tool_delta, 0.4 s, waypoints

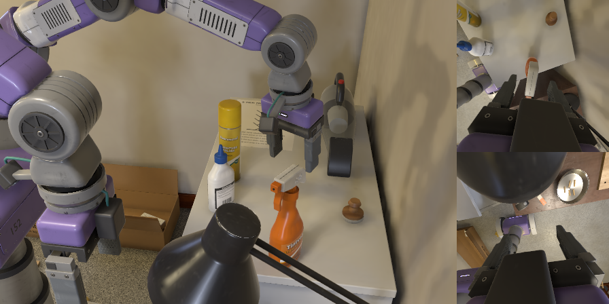R -166 439 406, 0 100 0, -16 0 -99, 94. L 116 465 715, 11 98 14, 77 0 -64, 66. Camera 1572, 0 54 84, 100 0 0

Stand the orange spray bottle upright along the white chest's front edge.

R500500500 L492501541501500497500
